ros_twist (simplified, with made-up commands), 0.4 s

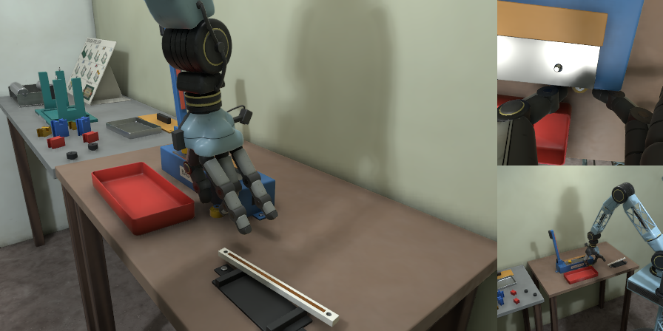R 666 41 36, 11 -1 -99, -24 -97 -2, 35, tips 0 -30 176, 30 121 161, 0 28 177, -30 123 158. Camera 171 -388 355, 76 54 -36, 58 -81 1

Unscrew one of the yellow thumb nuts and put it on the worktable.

twist: {linear: {x: 0.006, y: -0.002, z: -0.026}, angular: {x: 0.02, y: 0.03, z: 0.01}}
gripper: {position: 0.036}
thumb: {thumb_x: 0.000, thumb_y: -0.003, thumb_z: 0.000}
index: {index_x: 0.000, index_y: 0.005, index_z: -0.001}
middle: {middle_x: 0.000, middle_y: 0.000, middle_z: 0.003}
ring: {ring_x: 0.000, ring_y: 0.000, ring_z: 0.000}
